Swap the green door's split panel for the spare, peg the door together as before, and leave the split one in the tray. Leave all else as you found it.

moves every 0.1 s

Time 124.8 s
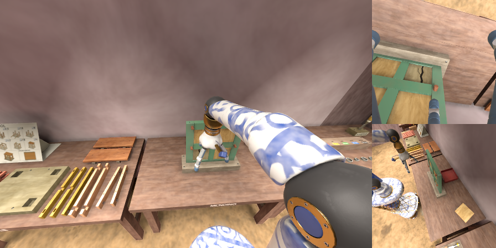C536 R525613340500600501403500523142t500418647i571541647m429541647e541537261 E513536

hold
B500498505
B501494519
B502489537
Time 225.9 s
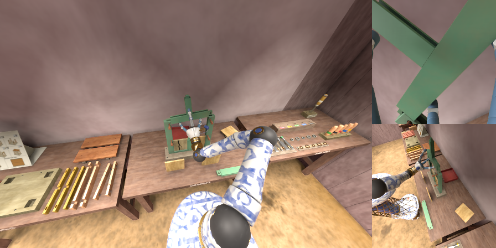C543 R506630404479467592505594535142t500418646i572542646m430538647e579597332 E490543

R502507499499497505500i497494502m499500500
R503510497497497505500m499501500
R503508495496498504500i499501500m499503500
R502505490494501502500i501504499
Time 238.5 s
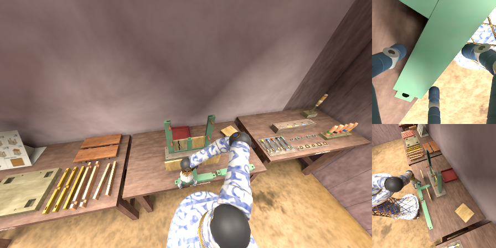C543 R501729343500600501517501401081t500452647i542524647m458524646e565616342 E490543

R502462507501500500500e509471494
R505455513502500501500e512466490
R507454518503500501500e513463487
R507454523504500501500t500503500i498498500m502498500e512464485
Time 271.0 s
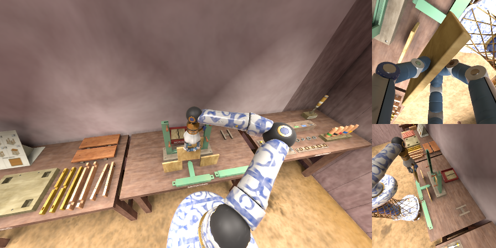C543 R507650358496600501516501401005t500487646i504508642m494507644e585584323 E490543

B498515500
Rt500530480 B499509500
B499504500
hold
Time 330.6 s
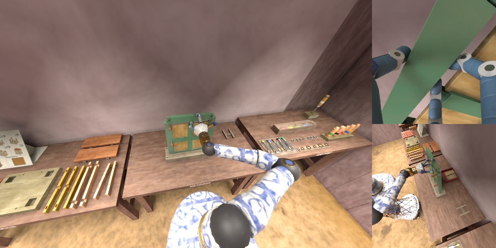C543 R518636408479502598495600497044t500458647i518515644m480515644e603623311 E490543

R500500499499501500500t500499500i501500500m499500500
R500499499500502500500t500499500i501501500m498501500
Rt500498500i502501500
R499498499500501500500t500498500i503501500m497501500
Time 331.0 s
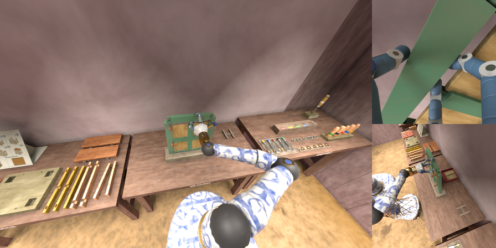C543 R518636407481502598495600497048t500456647i519516644m479516644e603623311 E490543

R500497499500501500500t500498500
R500497498500501500500t500493500i513506502m487506502
R500497496500501500500t500489499i524510502m477510502
R501498489t500485499i533514501m468514501
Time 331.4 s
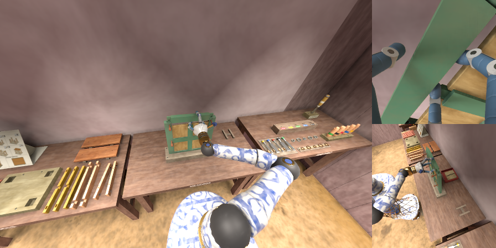C543 R518635406483502598495600497075t500448647i535523646m464522646e603623311 E490543

R503499483t500488499i523510500m469514498
R502497483497501500500t500494500i510505500m475513497
R500494488494501499500t500500501i501500500m492505499
R496489496489501498500t500503500m506498501
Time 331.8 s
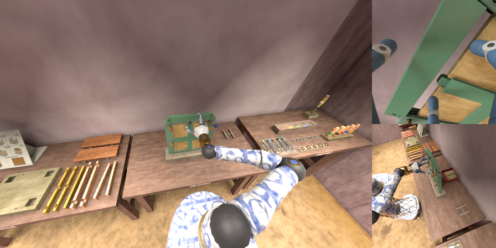C543 R519633400484509598496599491111t500440647i551530646m439534644e605619309 E490543

R494484501485502497500m511495502
R492481504483502496500m509495502
R491480505482502496500m505497501
R491480505481503497500
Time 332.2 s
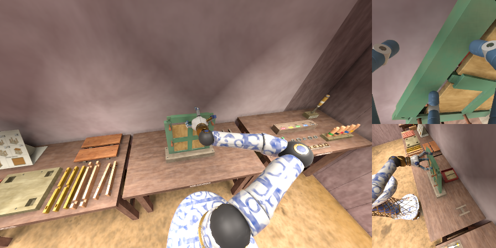C543 R515626401488533593500594466101t500442646i551529646m449529646e599598312 E490543

R491480504481503497500
R491481504481502497500
R491481505481502497500e476467506
R491482507481502497500e475475509
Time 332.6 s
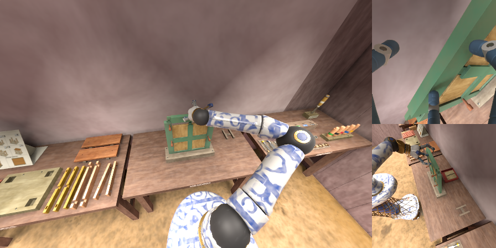C543 R511618403493558581502582442101t500442646i551529646m449529647e590580314 E490543

R491485509481500496500e475483513
R491491513482497496500
R491497516483494497500
R492500515486494498500
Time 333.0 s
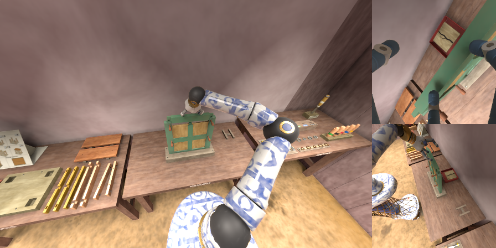C543 R507616408492577563510564424101t500442646i551529646m449529647e579576321 E490543

R494501511490495499500
R497500506495497499500
hold
R501500500500500500500
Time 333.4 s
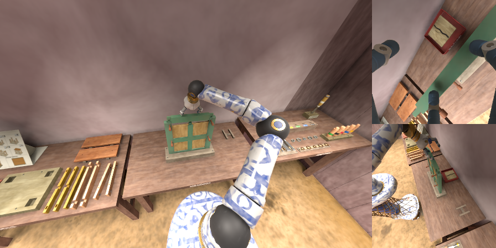C543 R506616410491581557514558420101t500442646i551529646m449529647e575577325 E490543

hold
R500501500
R500504501
R500508501
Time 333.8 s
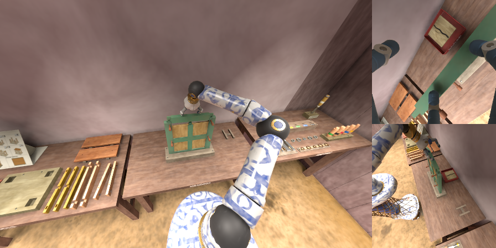C543 R506617411491581557513558420101t500442646i551529646m449529647e576578325 E490543

R500510501
R500510501
R501512501m500503500
R501513501500501500500
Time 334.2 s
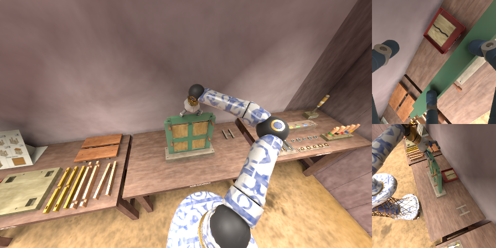C543 R506621411490581557513558420099t500442646i550527646m449525646e576579325 E490543

R501514501i500501501
R500515501500500500500m501506501
R501516502i500503501
R501516502i500504501m501507501
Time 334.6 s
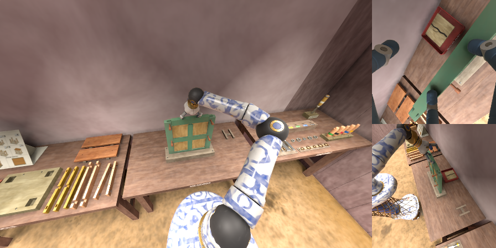C543 R506625411490582557512558419099t500442646i550527646m449526647e577581326 E490543

R501516502i500504501m501508501e505510502
R500515501m501508500
R501512501m501509500
Ri499506500
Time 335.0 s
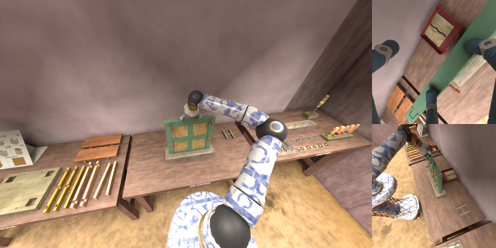C543 R506628411490581557512558420098t500442646i551525647m450523646e577582327 E490543

Rm500512500
hold
R501508503t500503501i495504501m505507501
R501498500t500509500i490500500m510501500
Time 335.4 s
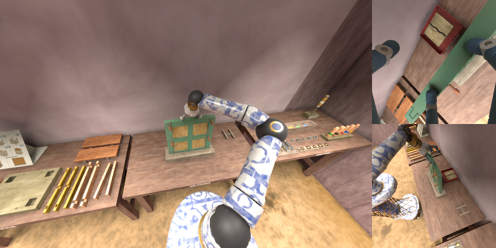C543 R506628411490582557512558419097t500443647i551525646m450524646e578582327 E490543

R502488493500501500500t500512500i487497500m513498500
R505486477499503500500t500510500i489495500
R506491460499504500500t500509500i490494500m510494500e513486481
R501499454501504500500t500511500i490494500m510494500e513488480
